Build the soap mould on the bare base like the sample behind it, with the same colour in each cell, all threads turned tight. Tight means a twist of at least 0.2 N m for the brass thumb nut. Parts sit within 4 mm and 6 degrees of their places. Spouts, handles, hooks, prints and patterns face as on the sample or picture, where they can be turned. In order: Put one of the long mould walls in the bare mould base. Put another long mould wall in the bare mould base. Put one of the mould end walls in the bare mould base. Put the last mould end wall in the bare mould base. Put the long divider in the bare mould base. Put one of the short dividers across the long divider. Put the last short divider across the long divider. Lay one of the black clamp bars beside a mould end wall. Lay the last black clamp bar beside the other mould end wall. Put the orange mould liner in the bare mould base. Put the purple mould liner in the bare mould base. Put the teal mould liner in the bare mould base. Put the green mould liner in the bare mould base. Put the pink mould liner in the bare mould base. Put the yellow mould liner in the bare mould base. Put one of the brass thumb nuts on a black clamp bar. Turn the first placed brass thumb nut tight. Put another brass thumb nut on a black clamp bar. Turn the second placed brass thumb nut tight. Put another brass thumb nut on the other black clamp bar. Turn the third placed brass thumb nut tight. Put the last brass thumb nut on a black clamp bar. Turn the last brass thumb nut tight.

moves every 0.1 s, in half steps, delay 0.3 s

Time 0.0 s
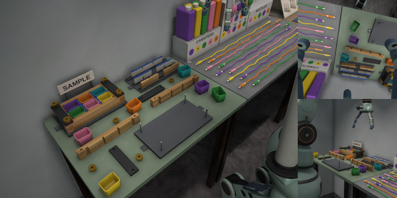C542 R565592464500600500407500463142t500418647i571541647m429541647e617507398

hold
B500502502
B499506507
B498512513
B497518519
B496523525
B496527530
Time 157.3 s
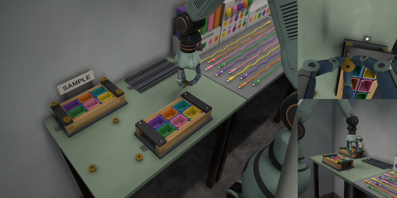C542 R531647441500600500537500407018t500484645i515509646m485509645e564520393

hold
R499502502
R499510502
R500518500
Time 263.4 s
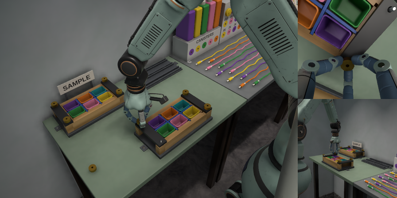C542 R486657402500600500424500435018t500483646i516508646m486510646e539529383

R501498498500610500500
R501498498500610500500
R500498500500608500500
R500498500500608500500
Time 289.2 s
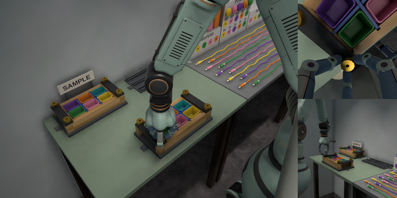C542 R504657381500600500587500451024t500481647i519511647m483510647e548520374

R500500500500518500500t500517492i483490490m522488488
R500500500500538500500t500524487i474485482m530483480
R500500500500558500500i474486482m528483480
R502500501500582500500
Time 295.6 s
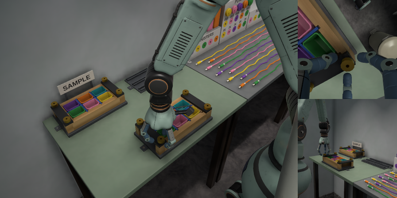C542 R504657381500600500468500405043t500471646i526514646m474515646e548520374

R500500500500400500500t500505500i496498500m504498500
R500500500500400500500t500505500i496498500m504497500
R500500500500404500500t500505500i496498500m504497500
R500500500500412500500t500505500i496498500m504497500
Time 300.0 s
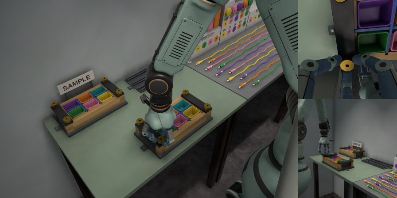C542 R504657381500600500599500510025t500479646i518510646m482510646e548520374

R500502500500488500500t500496500i503502500m496502500
R500502500500470500500t500497500
R500500500500442500500
R500500500500416500500
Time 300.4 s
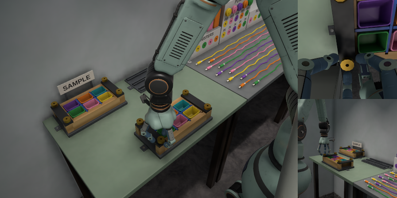C542 R504657381500600500599500511038t500473646i523513646m477514646e548520374

R500500500500402500500
R500500500500394500500
R500500500500390500500
R500500500498392499500
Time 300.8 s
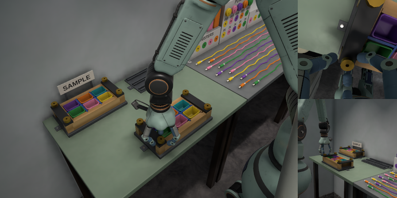C542 R504657381500600500581500558043t500470646i525514646m474515646e548520374

R500500500498392499500
R500500500500392500500
R501500498500390500500
R500500500500390500500
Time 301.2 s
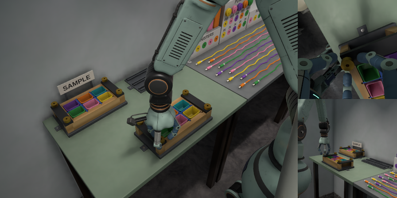C542 R504657381501600500512500599043t500470646i525514646m474515646e548520374

R500500500500390500500
R500500500500390500500
R500500500500392500500
R500500500500390500500
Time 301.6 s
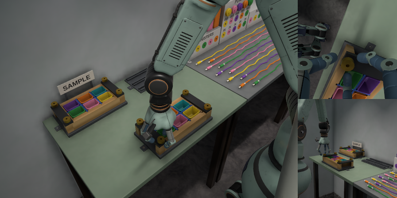C542 R504657381501600500435500576043t500470646i525514646m474515646e548520374

R500500500498390499500
R500500500498388499500
R500500500500390500500
R500500500500392500500
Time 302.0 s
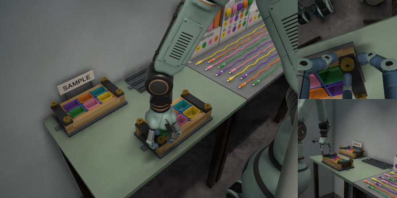C542 R504657381500600500400500503043t500470646i525514646m474515646e548520374

R500500500500390500500
R500500500500388500500
R500500500500392500500
R500500500500390500500t500503500i498499500m502498500
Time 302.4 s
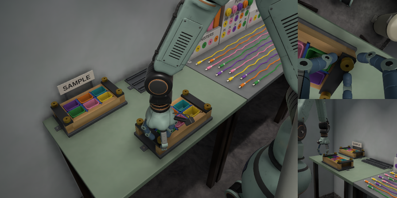C542 R504657381501600500431500428043t500470646i525514646m474515646e548520374

R500500500500392500500t500505500i497498500m504498500
R500500500500390500500
R500500500500388500500t500505500i497498500m504498500
R500500500500392500500t500505500i497498500m504498500
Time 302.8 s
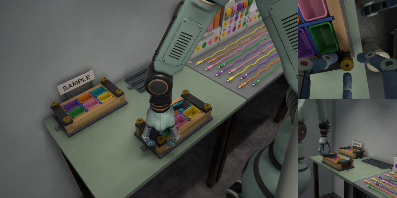C542 R504657381501600500506500400040t500472646i524514646m475514646e548520374

R500500500500400500500t500505500i497498500m504498500
R502500501500414500500t500505500i497498500m504498500
R502500501500448500500t500505500i497498500m504498500
Rt500499500i497498501m504497500
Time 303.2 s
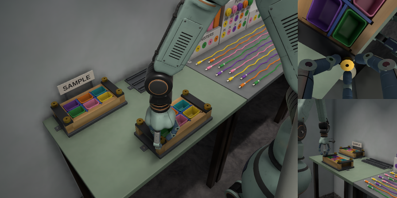C542 R504657381501600500578500437030t500479646i521512646m480512646e548520374

R501500498500504500500i497498500m504497500
R501500498500516500500i496498500m499500500
R500500500500534500500i495498500m499501500
R499500502500554500500t500505498i495498498m506497497
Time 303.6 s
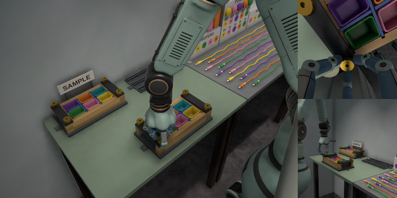C542 R504657381501600500593500464024t500480647i518510647m483510647e548520374

R498500499500578500500t500516493i483491490m520489490
R498500499500596500500t500523488i473486481m528483481
R500500500500604500500t500525486i470485477m530480477
R500500500500608500500t500527484i466485474m531478474
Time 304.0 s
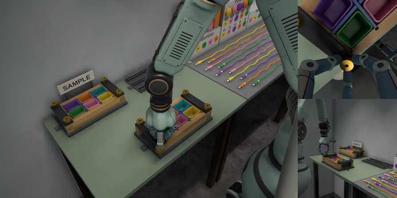C542 R505657381501600500577500436022t500480646i516508647m484510647e548520374

R500498500500608500500t500528482i464485471m534475469
R500498500500608500500
R498498499500606500500
R499498502501608498500i464486472m533473469
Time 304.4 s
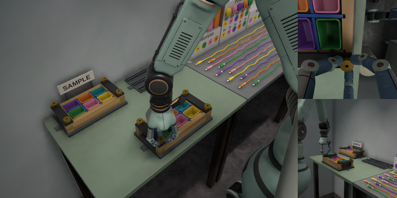C542 R505657381501600500508500400018t500482646i515505645m486512646e548520374

R499498502501608498500
R500498500500606500500
R499498502502608501500
R500498503500608500500t500527483i463487471m533472469
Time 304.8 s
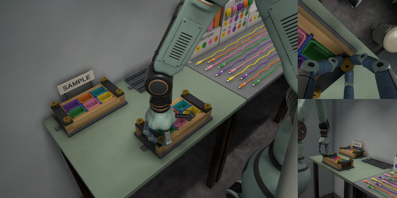C542 R505657380501600500433501426018t500483645i515505645m487512646e548520374

R502498501500610500500
R502498501500608500500
R502498501500606500500
R502498501500608500500
